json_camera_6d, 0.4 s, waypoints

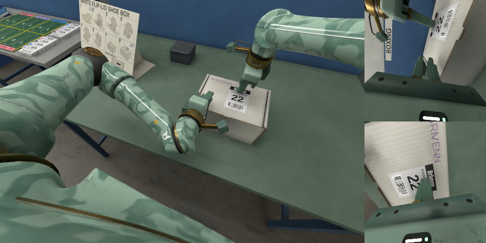R 215 -117 527, -2 47 88, 38 -81 44, 0. L 90 -81 483, 47 -59 65, -7 71 70, 12. Base. Head 25 55. Camera 502, 0 -57 -82
{"right": {"position": [0.215, -0.117, 0.527], "rotation": [-0.923, -0.348, 0.165, 0.384, -0.811, 0.441], "gripper": 0.000}, "left": {"position": [0.090, -0.081, 0.483], "rotation": [0.879, 0.373, -0.297, -0.068, 0.714, 0.697], "gripper": 0.012}, "base": [0.000, 0.000, 0.000], "head": [0.435, 0.960]}

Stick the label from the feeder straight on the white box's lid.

{"right": {"position": [0.203, -0.086, 0.521], "rotation": [-0.923, -0.347, 0.163, 0.383, -0.812, 0.441], "gripper": 0.000}, "left": {"position": [0.021, -0.150, 0.484], "rotation": [0.883, 0.371, -0.287, -0.074, 0.714, 0.696], "gripper": 0.012}, "base": [0.000, 0.000, 0.000], "head": [0.435, 0.960]}
